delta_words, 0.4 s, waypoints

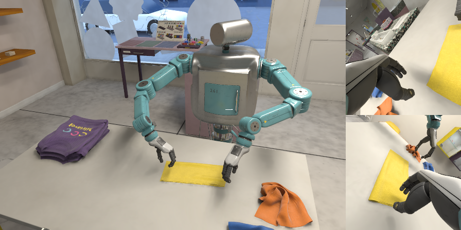R -62 764 934, 1 100 0, 86 -1 -51, 36, tips 15 21 124, 21 72 125, 4 72 125. L 213 725 790, 0 100 0, 63 0 77, 46, tips 15 -16 124, 21 -77 126, 4 -77 126. Base. Camera 1618, -2 48 88, 100 4 0

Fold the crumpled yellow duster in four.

R right 15 down 22 ccw 14 tipright 1 open 1t500500500i500500500m500500500 L right 0 open 1t499500500i500500500m500500500
